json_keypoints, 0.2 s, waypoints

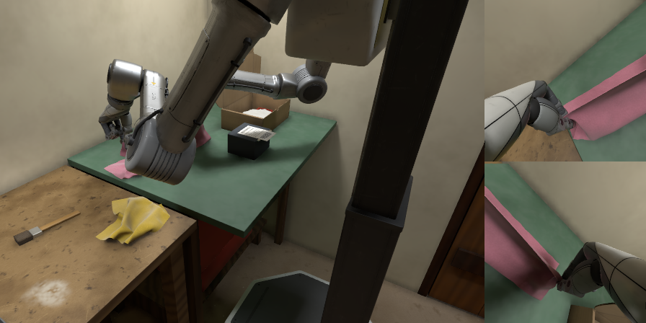R 543 -172 898, -17 -22 -96, 98 -13 -15, 0, tips 17 44 135, 18 58 136, 7 49 67, -11 46 60. L 591 141 900, -17 2 -98, -98 10 18, 0, tips 17 -44 135, 18 -55 136, 7 -49 68, -11 -47 60. Base. Camera -127 728 1350, 41 -76 -50, -87 -49 3
{"right": {"points": [563.7, -145.3, 1013.5, 533.0, -170.8, 899.9, 552.6, -173.4, 896.9], "thumb": [17.3, 43.6, 135.1], "index": [17.5, 58.2, 136.4], "middle": [7.1, 48.9, 67.5], "ring": [-10.9, 46.3, 60.0]}, "left": {"points": [612.2, 139.4, 1017.8, 581.5, 142.5, 901.5, 601.1, 140.5, 898.0], "thumb": [17.4, -44.1, 135.0], "index": [18.4, -55.5, 135.7], "middle": [6.8, -48.9, 67.6], "ring": [-10.8, -47.1, 60.1]}, "base": [0.0, 0.0, 0.000]}

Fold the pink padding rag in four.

{"right": {"points": [581.3, -145.8, 999.0, 546.2, -169.7, 886.3, 565.6, -172.6, 882.7], "thumb": [20.7, 74.5, 120.7], "index": [23.9, 25.3, 119.9], "middle": [7.1, 48.9, 67.4]}, "left": {"points": [630.3, 138.7, 1002.8, 594.3, 142.4, 888.0, 613.7, 140.3, 883.6], "thumb": [21.3, -75.1, 120.8], "index": [23.5, -26.5, 121.2], "middle": [6.8, -48.1, 68.2]}}
